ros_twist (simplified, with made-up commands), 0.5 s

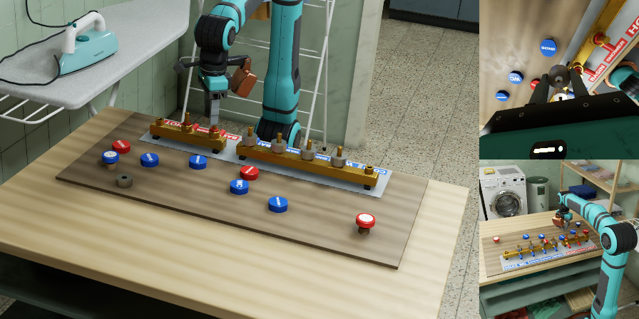R 634 81 140, 1 0 -100, -67 -74 -1, 39. Base. Camera 2171 1005 1004, -77 -42 -48, -50 86 6

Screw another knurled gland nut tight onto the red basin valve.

twist: {linear: {x: -0.056, y: -0.019, z: 0.002}, angular: {x: 0.00, y: -0.01, z: 0.94}}
gripper: {position: 0.029}
cmd_vel: {linear: {x: 0.000, y: 0.000}, angular: {z: 0.000}}
